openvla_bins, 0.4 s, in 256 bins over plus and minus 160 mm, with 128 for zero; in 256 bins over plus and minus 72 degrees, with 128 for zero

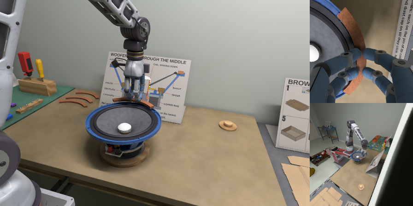R -78 -25 766, -5 89 45, 22 -43 88, 2, tips 18 -8 145, 18 10 145, -18 8 146, -18 -13 146. Base. Camera 488, 5 -89 -45

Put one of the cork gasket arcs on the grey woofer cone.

132 138 125 128 128 129 1 128 128 128 128 128 128 128 128 128 128 128 128 128 128 128
